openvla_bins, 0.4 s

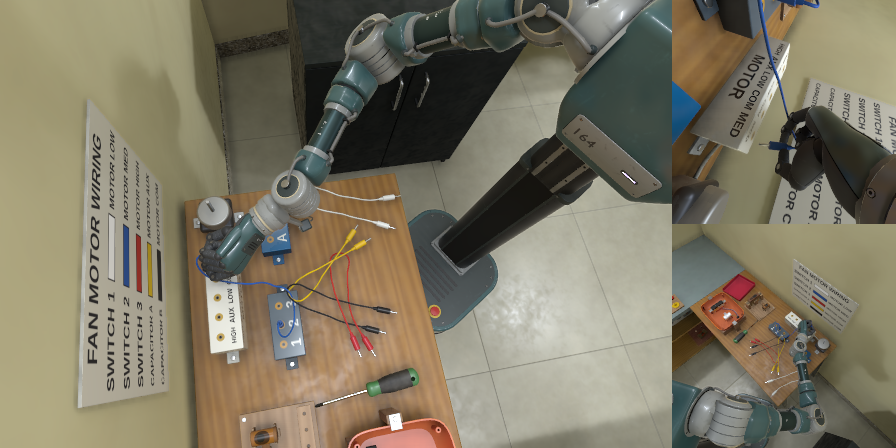R -257 60 764, -93 5 35, -8 93 -36, 0, tips 16 35 107, 22 55 108, 7 45 63, -10 43 56, -22 42 51. Base. Camera 865, 6 -33 -94

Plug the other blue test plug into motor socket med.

128 128 130 128 128 128 0 128 128 128 128 128 128 128 128 128 128 128 128 128 128 128 128 128 128
